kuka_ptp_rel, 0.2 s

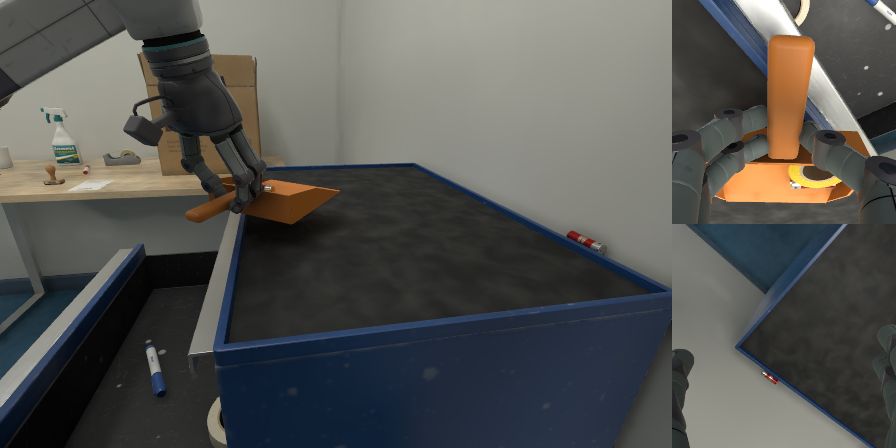R joints 156 13 -111 72 141 -102 -36, 577 -62 1260, 0 0 -100, 0 100 0, 126, tips 0 -75 146, 12 74 147, -12 74 147. L joints 89 62 -52 114 -102 106 141, 527 277 1034, 30 5 -95, -11 99 2, 17, tips 0 18 145, 12 -17 146, -12 -17 146. Torso joints 179. Camera 262 -63 1159, 77 52 -37, 56 -83 1

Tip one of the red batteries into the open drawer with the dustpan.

L: PTP_REL {A1 -1.42, A2 6.63, A3 1.76, A4 3.04, A5 1.65, A6 0.69, A7 5.06}
L: GRIP(2.6)
